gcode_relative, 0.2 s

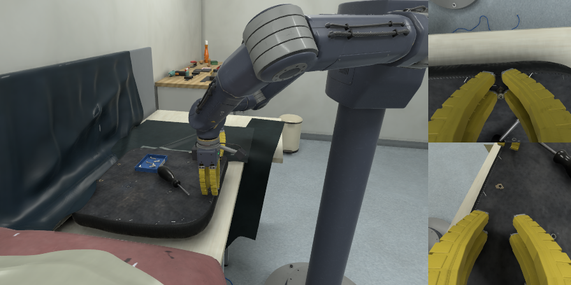R 521 3 95, 1 77 -64, 100 1 2, 31. L 529 208 85, -5 1 -100, 17 98 0, 8. Camera 548 957 563, -3 -92 -39, -100 3 1

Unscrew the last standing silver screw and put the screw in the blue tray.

T1 G91 G1 X0.0 Y0.0 Z0.0 A0.0 B0.0 C0.0 S29.9
T2 G91 G1 X0.0 Y0.0 Z0.0 A0.0 B0.0 C0.0 S0.5
